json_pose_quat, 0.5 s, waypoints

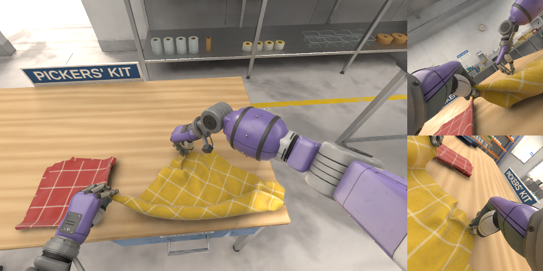R 498 29 815, 1 0 -100, 38 92 0, 0, tips 15 40 125, 22 50 125, 8 50 125, -13 47 122. L 338 223 878, 68 -19 -71, -68 19 -71, 0, tips 14 -45 125, 22 -52 126, 4 -47 125, -13 -47 122. Base. Head -5 52. Camera 124 -7 1382, 61 -5 -79, -9 -100 0
{"right": {"position": [0.498, 0.029, 0.815], "rotation": [0.004, 0.194, 0.981, -0.001], "gripper": 0.000, "thumb": [0.015, 0.040, 0.125], "index": [0.022, 0.050, 0.125], "middle": [0.008, 0.050, 0.125], "ring": [-0.013, 0.047, 0.122]}, "left": {"position": [0.338, 0.223, 0.878], "rotation": [0.234, -0.557, 0.736, -0.304], "gripper": 0.000, "thumb": [0.014, -0.045, 0.125], "index": [0.022, -0.052, 0.126], "middle": [0.004, -0.047, 0.125], "ring": [-0.013, -0.047, 0.122]}, "base": [0.000, 0.000, 0.000], "head": [-0.086, 0.908]}

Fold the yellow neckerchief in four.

{"right": {"position": [0.498, 0.022, 0.831], "rotation": [0.007, 0.219, 0.976, 0.011], "thumb": [0.021, 0.082, 0.101], "index": [0.017, 0.024, 0.112], "middle": [0.005, 0.038, 0.119], "ring": [-0.013, 0.048, 0.122]}, "left": {"position": [0.350, 0.222, 0.892], "rotation": [0.228, -0.557, 0.738, -0.305], "gripper": 0.001, "thumb": [0.020, -0.087, 0.101], "index": [0.018, -0.024, 0.112], "middle": [0.005, -0.035, 0.118]}, "head": [-0.089, 0.906]}
